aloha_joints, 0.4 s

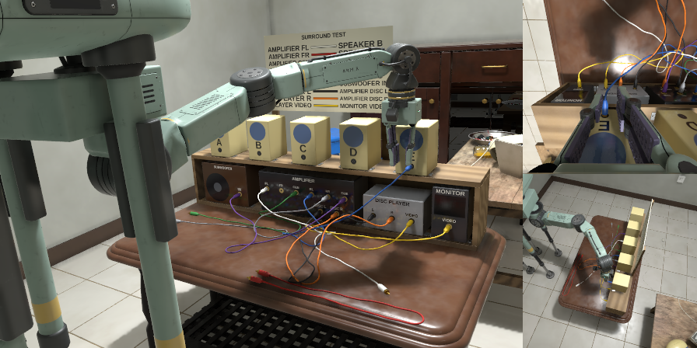R joints 6 104 94 52 -101 -94 -52, 799 -359 243, 5 0 -100, 10 99 1, 23. Torso joints 395. Base. Camera -380 -588 562, 85 45 -28, 45 -89 -8
[0.110, 1.821, 1.638, 0.903, -1.766, -1.647, -0.909, 0.19, 0.395, 0.000, 0.000, 0.000]

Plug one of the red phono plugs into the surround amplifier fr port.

[-0.216, 1.898, 1.612, 1.507, -1.819, -1.548, -1.469, 0.19, 0.395, 0.000, 0.000, 0.000]
